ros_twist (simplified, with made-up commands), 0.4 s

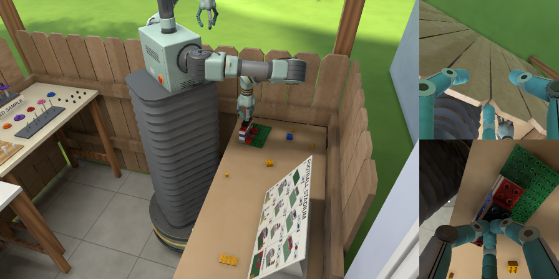R 310 -181 126, 0 0 -100, 54 -84 0, 0, tips 0 -7 145, 7 5 146, -7 5 145. L 379 271 477, 0 0 -100, 99 17 0, 60, tips 0 38 146, 33 -19 147, -33 -19 147. Base. Camera -471 -1154 1014, 38 67 -64, 85 -53 -5

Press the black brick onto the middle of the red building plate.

right_twist: {linear: {x: -0.002, y: 0.003, z: 0.029}, angular: {x: 0.01, y: 0.01, z: 0.01}}
right_gripper: {position: 0.000}
right_thumb: {thumb_x: 0.000, thumb_y: 0.024, thumb_z: -0.015}
right_index: {index_x: -0.027, index_y: -0.015, index_z: -0.018}
right_middle: {middle_x: 0.030, middle_y: -0.015, middle_z: -0.018}
left_twist: {linear: {x: 0.001, y: 0.000, z: 0.000}, angular: {x: 0.00, y: 0.00, z: 0.00}}
left_gripper: {position: 0.060}
left_thumb: {thumb_x: 0.000, thumb_y: 0.000, thumb_z: 0.000}
left_index: {index_x: 0.000, index_y: 0.000, index_z: 0.000}
left_middle: {middle_x: 0.000, middle_y: 0.000, middle_z: 0.000}
cmd_vel: {linear: {x: 0.000, y: 0.000}, angular: {z: 0.000}}
